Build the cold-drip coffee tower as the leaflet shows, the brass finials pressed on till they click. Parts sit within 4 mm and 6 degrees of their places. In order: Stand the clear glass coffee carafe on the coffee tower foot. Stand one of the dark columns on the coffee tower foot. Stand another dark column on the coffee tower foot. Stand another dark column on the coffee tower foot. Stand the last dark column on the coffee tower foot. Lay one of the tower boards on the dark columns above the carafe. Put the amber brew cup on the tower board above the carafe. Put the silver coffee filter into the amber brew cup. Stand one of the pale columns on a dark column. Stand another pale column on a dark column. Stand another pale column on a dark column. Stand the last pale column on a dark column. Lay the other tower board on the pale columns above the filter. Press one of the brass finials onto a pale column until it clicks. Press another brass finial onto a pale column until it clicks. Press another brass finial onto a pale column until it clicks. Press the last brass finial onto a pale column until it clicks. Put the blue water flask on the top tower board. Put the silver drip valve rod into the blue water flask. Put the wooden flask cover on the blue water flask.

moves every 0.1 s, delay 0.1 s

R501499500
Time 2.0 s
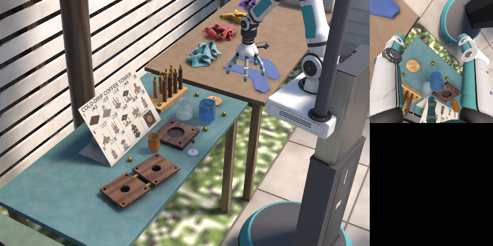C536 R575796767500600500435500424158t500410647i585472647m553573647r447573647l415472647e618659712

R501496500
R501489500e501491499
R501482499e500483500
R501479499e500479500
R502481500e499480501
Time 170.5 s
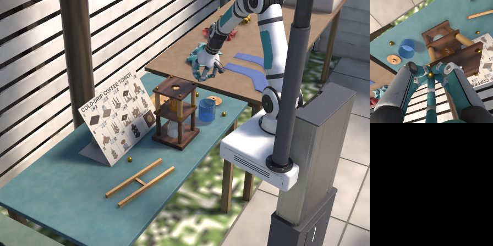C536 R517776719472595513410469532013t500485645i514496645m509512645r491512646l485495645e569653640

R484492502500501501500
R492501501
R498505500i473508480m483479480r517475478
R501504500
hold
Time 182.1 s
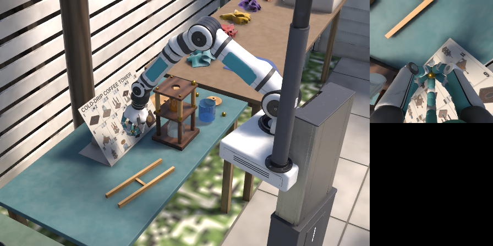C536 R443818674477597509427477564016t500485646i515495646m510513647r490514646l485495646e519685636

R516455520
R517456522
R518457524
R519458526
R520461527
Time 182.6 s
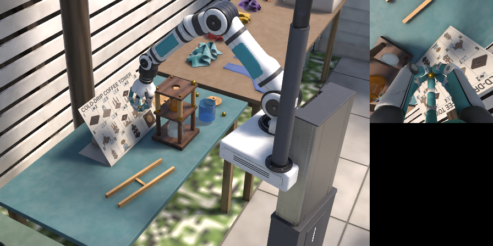C536 R452794686477597509427477564016t500485646i515496646m510513647r490514646l485495646e532670637

R521462528
R523464530
R523467531
R522474529
R520482526
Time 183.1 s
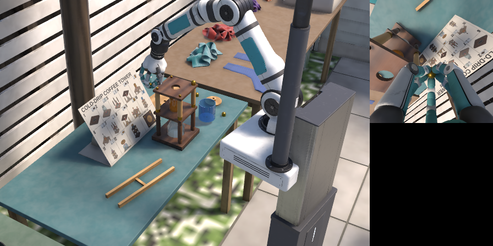C536 R464774702477597509427477564016t500485646i515496646m510513647r490514646l485495646e544662638

R516494520
R511505514
R506509507
R503508502
Rr518476479l526511481
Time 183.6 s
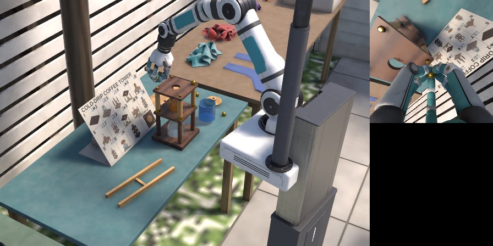C536 R470774710477597509427477564016t500485646i515496646m510513647r490514646l485495646e547663642

hold
hold
R501499500500499500500
hold
Rt500519488m481474477
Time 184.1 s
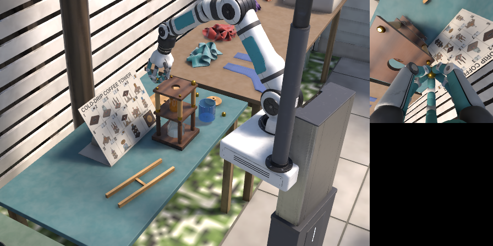C536 R470775710477597509426477564016t500485646i515496646m510513647r490514646l485496646e546663642

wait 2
R502509499
R502517499
R502517500
R501511501
R502509500
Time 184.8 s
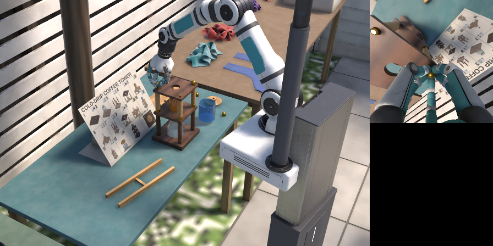C536 R470781710478597509426477564016t500485646i515496646m510513647r490514646l485496646e545665644

R502509499
R501509500
R502511500
R502511500
Rt500520487i473508480m481475478l528508479
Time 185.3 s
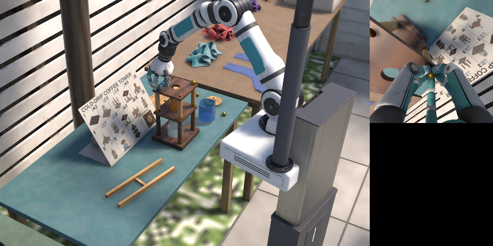C536 R470784710477597509427476564016t500486646i515496646m510513647r490514646l485496646e544666645

R502510499
hold
Rt500520487i472508480m480474477r518475479l528509479
R502505499i472508479m480473477r518475478l529509479
R502500500t500516490i478507485m484479483r514480484l523507485
R502500500t500506497i492503496m494492496r505493496l508503496
Rt500500499i500501500m501500500r500501500l500500499
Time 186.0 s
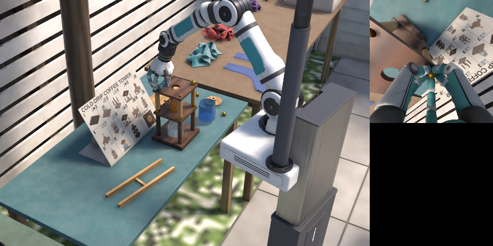C536 R470784710477597509426477564016t500486646i515496646m510514647r490514646l486495646e544666645

Rt500500499i500500499m500501500
Rt500500499i500500499m500500499l500500499
Rt500499500i500500499m500500499r500500499l500500499
Rt500497500i502499500m501502500r498502500l498499500
Rt500493500i505498500m503505499r496505499l494498500
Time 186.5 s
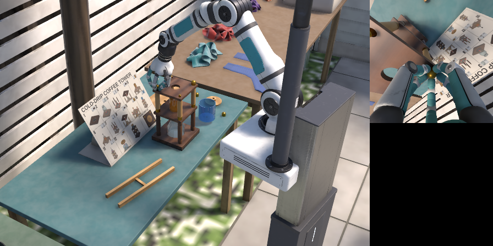C536 R470784710477597509426477564021t500483646i517495646m512516647r489516647l484495646e544666645

Rt500492501i506497500r497504500l494498501
Rt500492501i504498500m502502499r499502500
Rt500493502i501499501m500501500
Rm500499500
Rt500498501i498501499m498497499r502497499l503501499
Rt500503499i493502496m495493496r504493496l508503496
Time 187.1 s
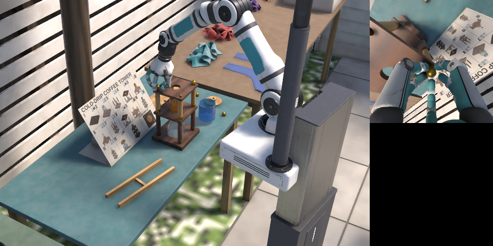C536 R470784710477597509426477564031t500477645i523493647m514520646r486519646l478493646e544666645

Rt500507498i489504494m493491494r507490494l512504494
Rm495493496r505493496
Rt500503499i495502498m497496498l505501498
Rt500497501i501500500m501501501r499502501l499499501
R502497500t500496502i503499501m502503502r498503502l497499502
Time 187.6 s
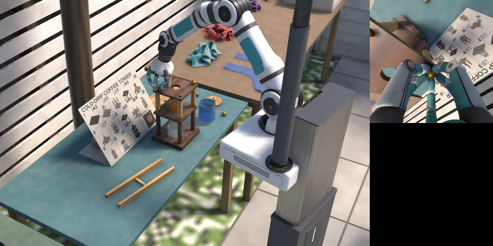C536 R470785710477597509426477564019t500482644i517494644m510514643r490513643l484495643e544666645

R502490500t500496502r498504503l497499502
R502483501i502500501m502502501r498503502l497499501
R503477505t500497501i503499502m502503501r498503501l496499501
R507477511t500495501i506498502m504505501r496505501l493498501
R516481524499501498500t500493501i508498501m505507501r495507501l491497501
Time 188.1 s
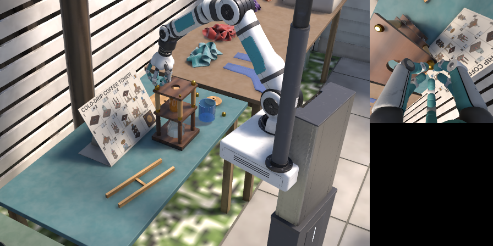C536 R471777712477597509426477564029t500476646i521493646m513518646r487518646l480493646e546664643

R525488535499501497500
R531496541499501497500
R535501541499501496500
R538506538499501496500
R539509535499501497500
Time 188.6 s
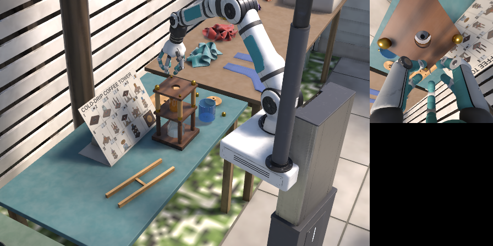C536 R486774732483598507426483565043t500470647i529491646m518524646r483524647l472491647e550667651

R540513532499501497500
R542516530499501496500
R542519527499501496500
R542522524499501496500
R542525520499501497500
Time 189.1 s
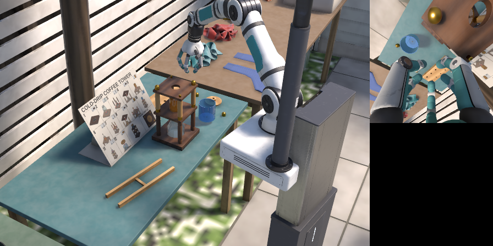C536 R509783748490599504427490567044t500470647i529491646m518524646r483524647l472491647e555674663

R542527517499501497500
R541530515499501497500
R539533512499501497500
R537536509500501497500
R535538507500501497500
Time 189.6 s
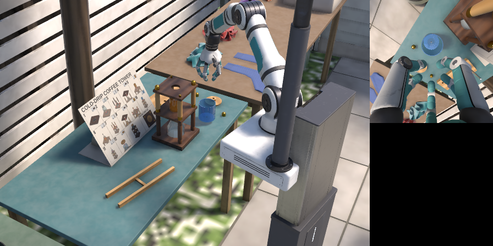C536 R531800757495600501427496569044t500470647i529491646m518524646r483524647l472491647e562683673

R532541505
R529544504500500498500
R524546502500500498500
R520548500
R515547499500501499500
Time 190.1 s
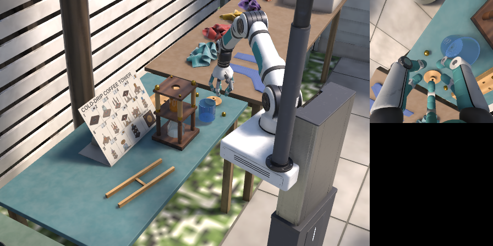C536 R547825760499600500428499569044t500470647i529491646m518524646r483524647l472491647e567697681

R510545498
R505538499
R502530499
R501520499
R501511498
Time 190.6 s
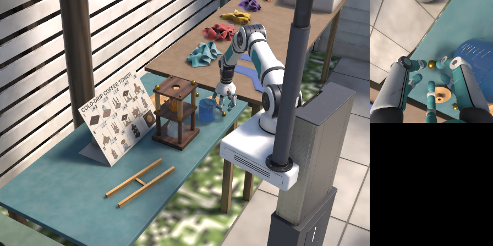C536 R551847760500600500428500570044t500470647i529491646m518524646r483524647l472491647e568713687

R500504499
hold
hold
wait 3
R500499498
R499499497
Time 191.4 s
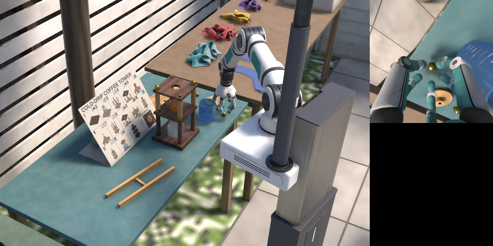C536 R551849760500600500428500570044t500470647i529491646m518524646r483524647l472491647e567716688

hold
R500498499
hold
R501500499
R500506499
R499512499
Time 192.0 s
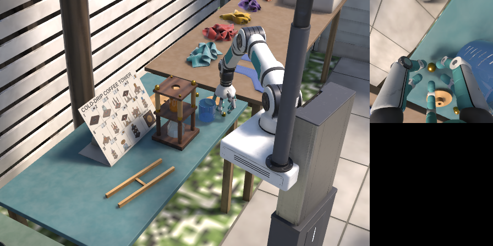C536 R551849759500600500428500570044t500470647i529491646m518524646r483524647l472491647e567716687

R499513499
R500510499
R500504499
hold
hold
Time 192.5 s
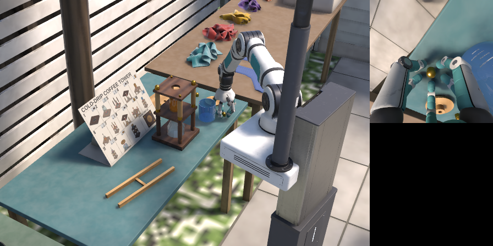C536 R551855759500600500428500570044t500470647i529491646m518524646r483524647l472491647e567721688

hold
Rt500505500i497501500m498498500r502497500l503501500
Rt500508500i494502500m496495500r504494500l506502500
Rt500511500i491503500m494492500r506491500l509503500
Rt500511500i489503500m493491500r507490500l511504500
Rt500506499i489503500m493490500r507491499l511504500
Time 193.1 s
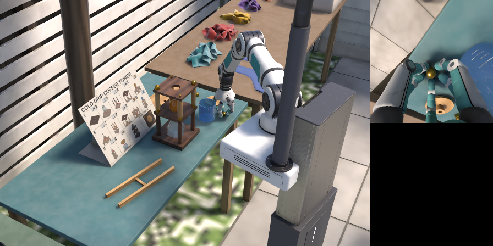C536 R551855759500600500428500570027t500480647i522493647m513519647r487518647l478493647e567721688

Rt500506499i495501500m497495500r504495499l505502500
Rt500501499i495502499m499499499r500499498l501500499
Rt500510495i488504493m492490493r508489493l512504493
Rt500517490i479507486m486481485r514480485l523507485
Rt500516491i481506487m487482487r514481486l521507487
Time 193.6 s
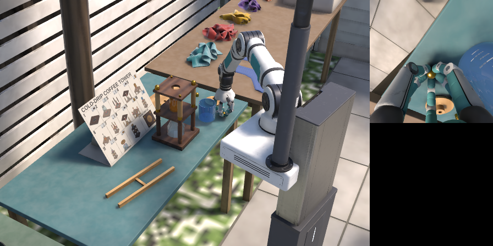C536 R551855759500600500428500570017t500484647i515495647m510514647r490514647l484495647e567721688

Rt500514492i482506488m488483488r513482487
hold
hold
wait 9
R501491499
R500482499
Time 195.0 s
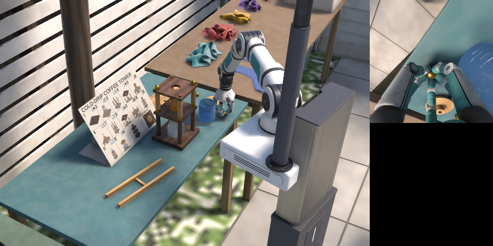C536 R551855759500600500428500570016t500485647i515495646m509513646r490514647l484495647e567721688

R499469499
R496459498
R492452496t500516491i481506487m487483487r513480486l521507486
R488451494
R484452493
